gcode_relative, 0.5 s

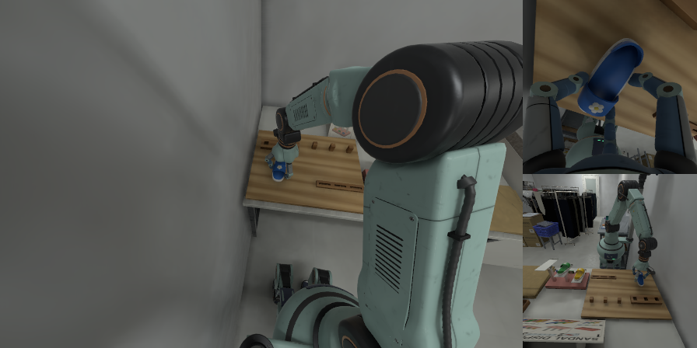R 442 184 870, 0 0 -100, -5 -100 0, 63, tips 0 -42 147, 32 19 146, -33 20 146. Base. Camera 42 219 1465, 52 7 -85, 13 -99 0

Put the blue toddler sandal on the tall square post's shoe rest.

G91 G1 X-1.7 Y-95.0 Z50.4 A1.5 B-10.9 C0.4 S47.7
M100 (index) 1.1 -0.1 0.4
M100 (middle) -0.7 -1.0 1.0
